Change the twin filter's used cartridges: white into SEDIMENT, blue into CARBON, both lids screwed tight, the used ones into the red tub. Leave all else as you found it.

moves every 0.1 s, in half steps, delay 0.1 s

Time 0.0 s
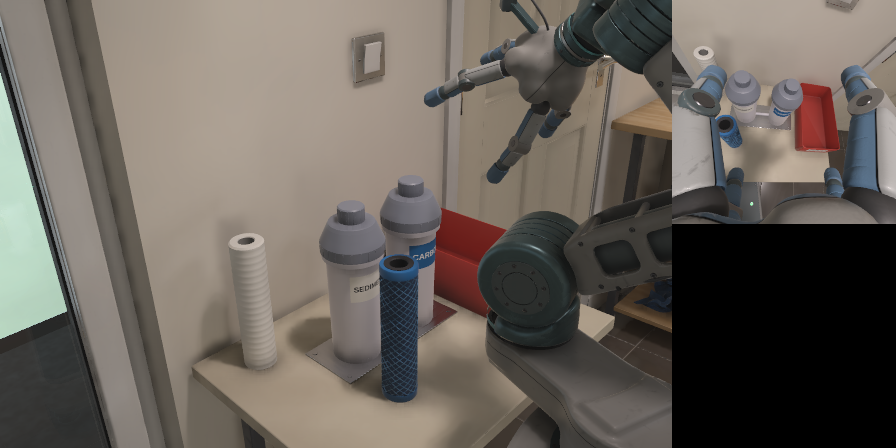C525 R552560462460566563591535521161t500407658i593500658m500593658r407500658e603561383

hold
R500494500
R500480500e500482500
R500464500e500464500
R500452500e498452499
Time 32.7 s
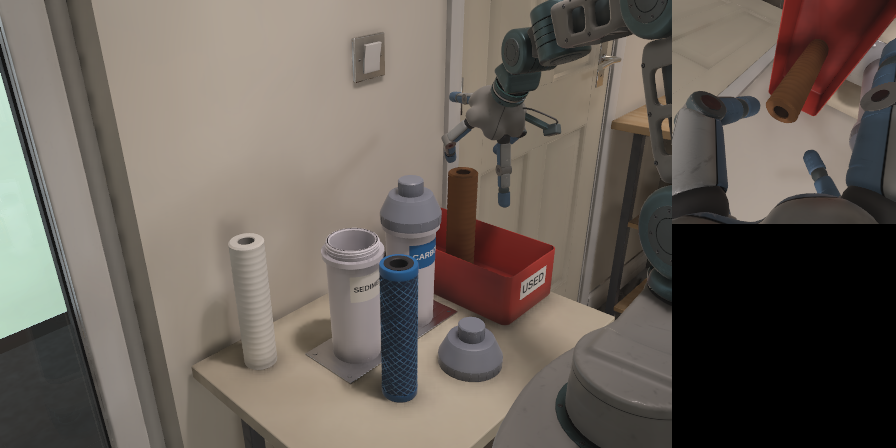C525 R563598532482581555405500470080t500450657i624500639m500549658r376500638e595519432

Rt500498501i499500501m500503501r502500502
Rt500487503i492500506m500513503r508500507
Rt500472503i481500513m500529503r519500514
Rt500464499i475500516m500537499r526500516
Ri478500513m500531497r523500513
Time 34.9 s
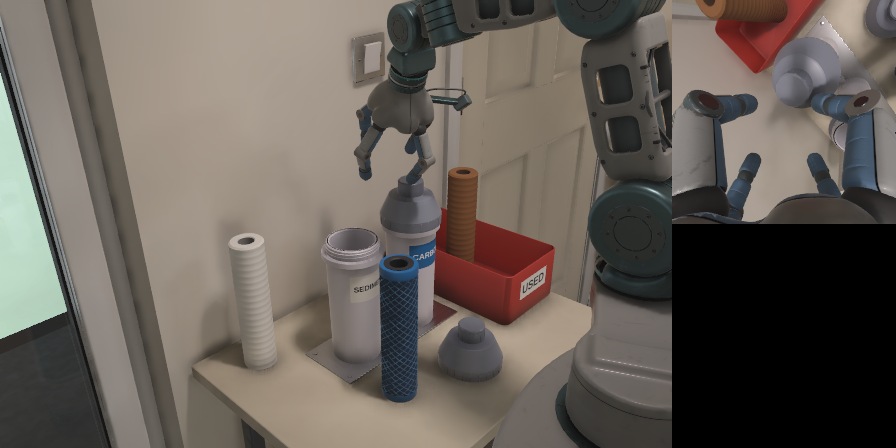C525 R515592506487592536428516432084t500450658i551500657m500553658r447500658e569518432

R399528457489470488500m500497500r503500500
R399526457489468488500t500508499i488500498m500490498r510500498
R398524456490468489500t500503499i496500499m500495499r504500499
R398522456490468489500t500499500i501500500m500501500r499500500
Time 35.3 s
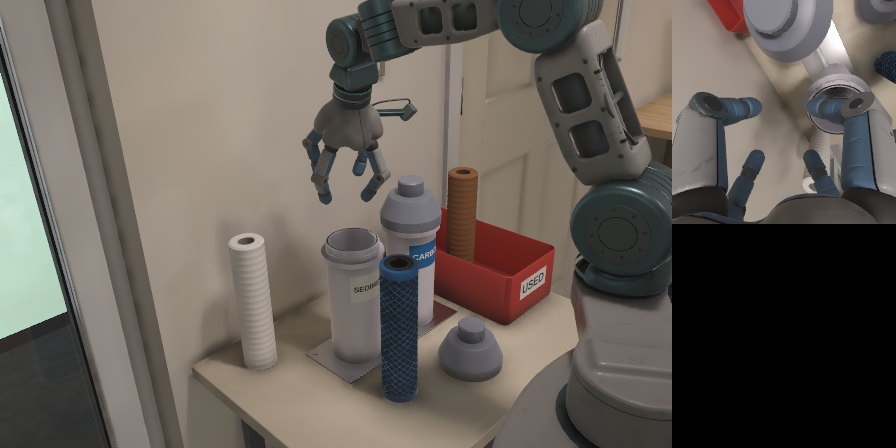C525 R493598497489596526447516417070t500456657i544500657m500545657r455500657e554523437

R399520454488466490500m500504501
R399516454487466491500
R397514453488466492500
R407510457490468494500
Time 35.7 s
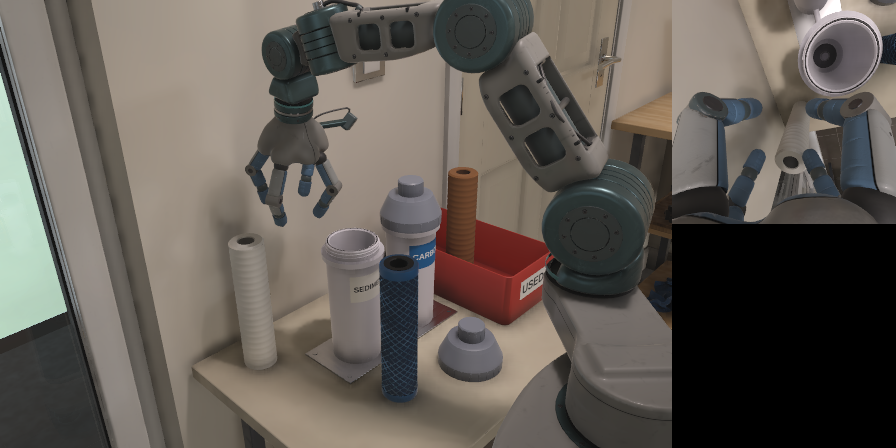C525 R472602487491598515469511405075t500453657i547500657m500547658r453500657e535529439

R421508464489470495500
R447504475492480497500
R476502489e482518505
hold
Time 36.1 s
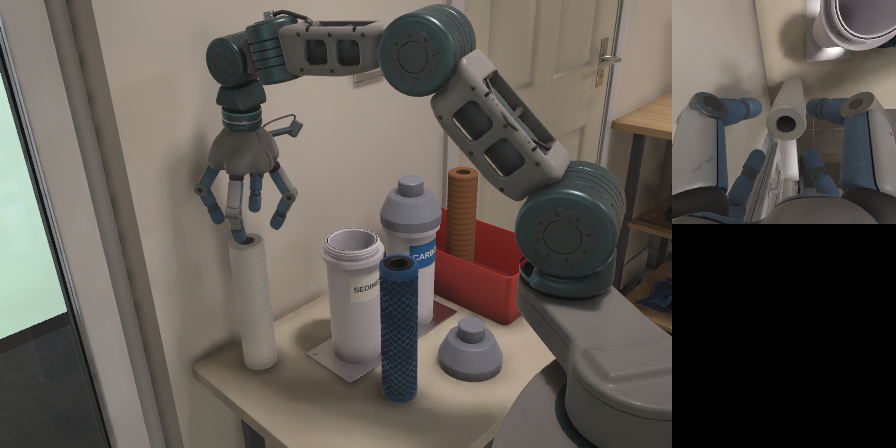C525 R457604480493599507487506401075t500453657i547500657m500547658r452500657e525534441

hold
hold
R501516498500498500500m500499499r501500500
R503530499t500504499i495500499m500493498r506500499
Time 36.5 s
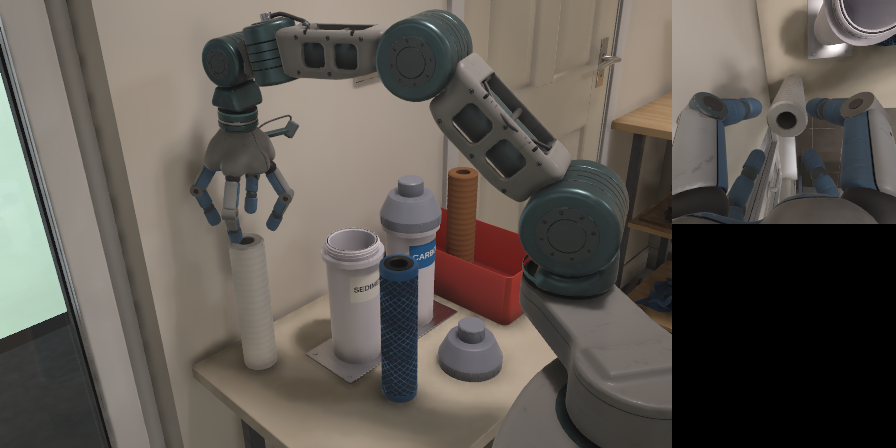C525 R457604480492599507487506401075t500453657i547500657m500547658r452500657e526534441

R502540501t500500501i500500501m500499500r500500501
R500540500t500503500i495500500m500495500r504500500
R500536500t500499501i501500501m500502501r499500501
R500530500t500499500r499500500
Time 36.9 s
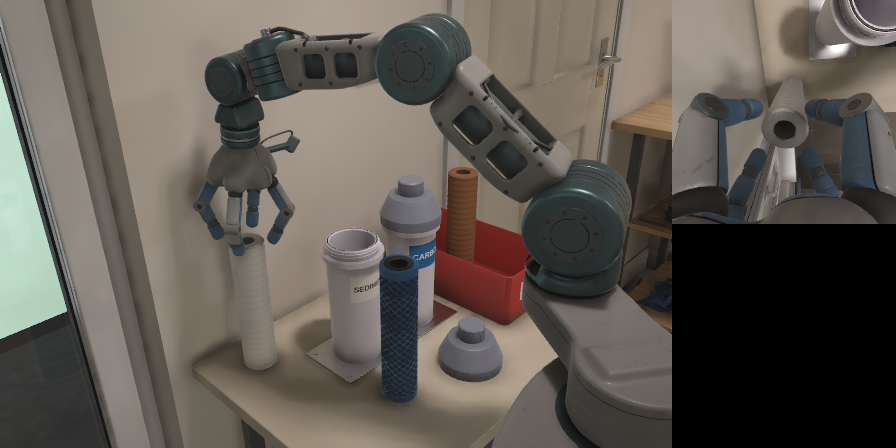C525 R458612480492599507488506401069t500455657i544500657m500543657r455500657e525536442

R500516500
R500506500
hold
hold
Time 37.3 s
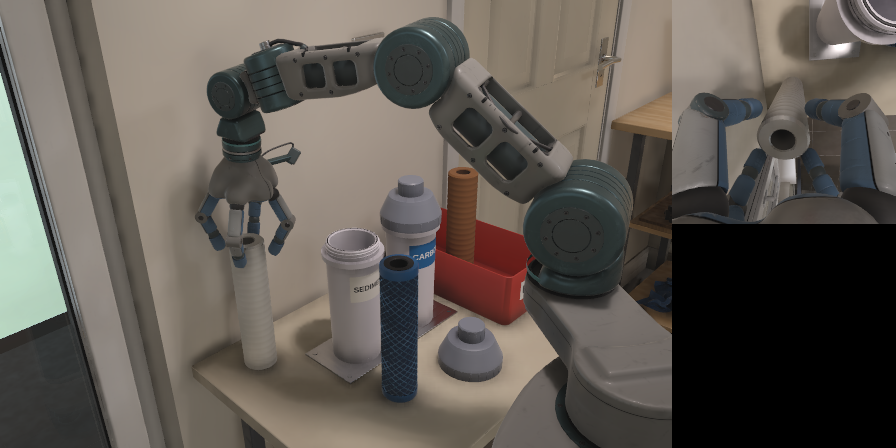C525 R458615480492599507488506401073t500454658i545500658m500545657r454500658e525537442

Rt500512500i488500500m500488500r512500500
hold
Rt500503499i495500499m500496499r504500499
Rt500510496i483500494m500483494r517500494
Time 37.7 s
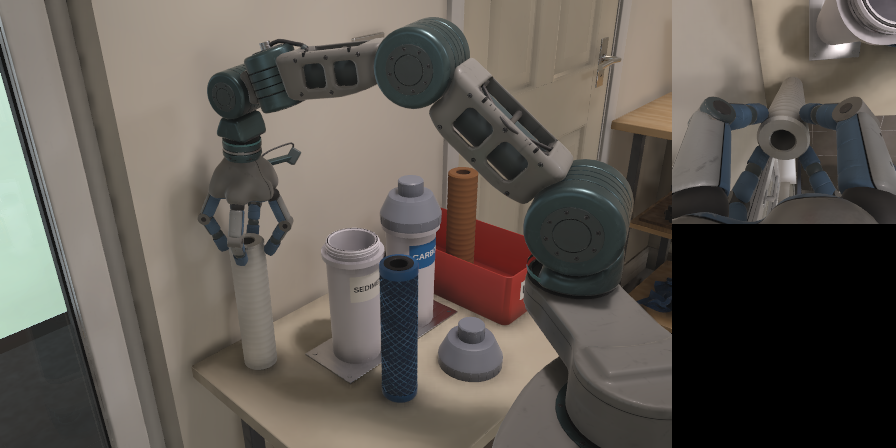C525 R458615480492599507488506401057t500462658i537500658m500538658r462500658e525537442

Rt500517493i474500489m500474489r526500489
Rt500524490i465500482m500465483r536500483
R500486500t500524490i462500480m500462481r538500481
R500462500t500524490i462500480m500462480
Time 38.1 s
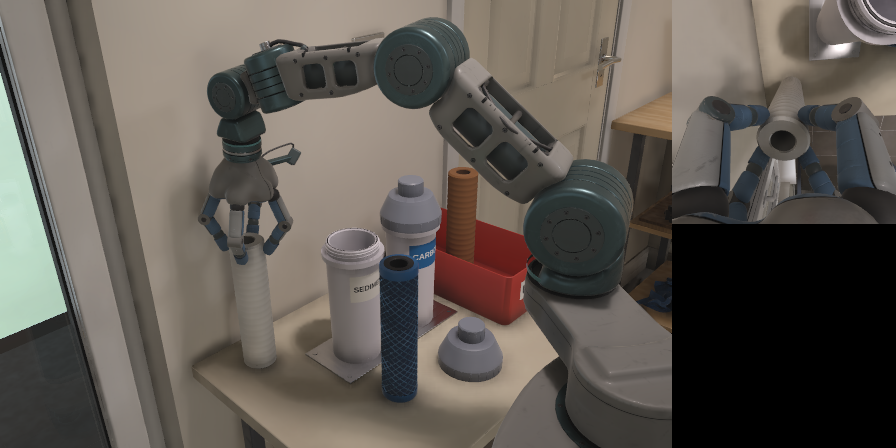C525 R458614480492599507488506401052t500465656i535500657m500535657r464500657e525536442

R504434500m500462480
R511410502
R516398505
R520394506
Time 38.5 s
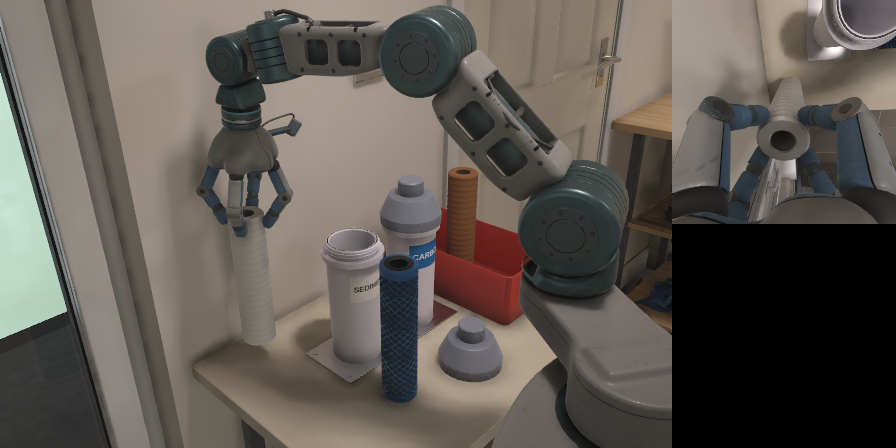C525 R460597481492599507488506401052t500465656i535500657m500535657r464500657e527532440

R525400506
R526410505
R524420503
R522434502e475466458
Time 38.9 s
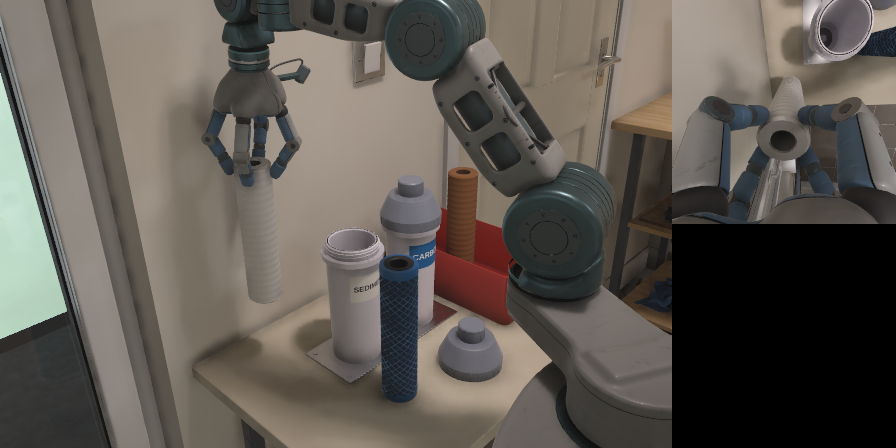C525 R465578482492599507488506401052t500465656i535500657m500535657r464500657e527526437

R521450501e472470451
R523460501e475478453
R524460499e488486466
R537448502e505490484
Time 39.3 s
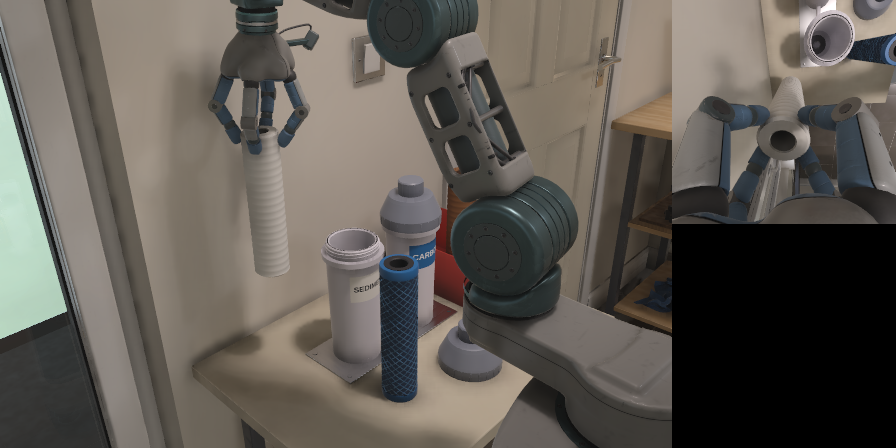C525 R469567482492599507488506401052t500465656i535500657m500535657r464500657e523522429

R555430507
R573426509
R584436509
R593460507
